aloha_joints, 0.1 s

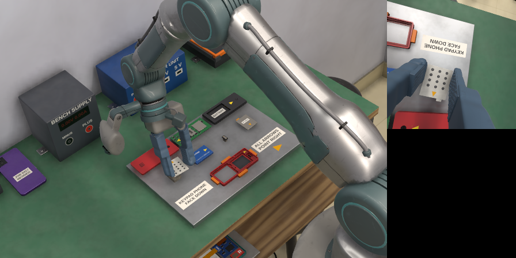R joints 8 56 87 10 61 0, 553 -34 63, -37 20 -90, 28 96 10, 38. Torso joints 262. Camera -180 618 1173, 50 -50 -71, -77 -64 -9
[0.138, 0.976, 1.510, 0.174, 1.073, 0.007, 0.43, 0.262]

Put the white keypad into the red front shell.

[0.202, 0.935, 1.589, 0.272, 1.012, 0.117, 0.41, 0.262]
